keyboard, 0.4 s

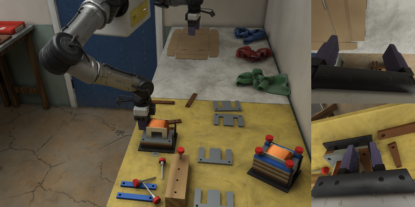R -76 739 1007, 1 100 0, 17 0 99, 28. L 192 614 1728, 0 100 0, -33 0 -94, 94. Base. Camera 793, -2 54 84, 100 4 0

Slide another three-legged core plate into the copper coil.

R> a15 r19 w2 e1 z22
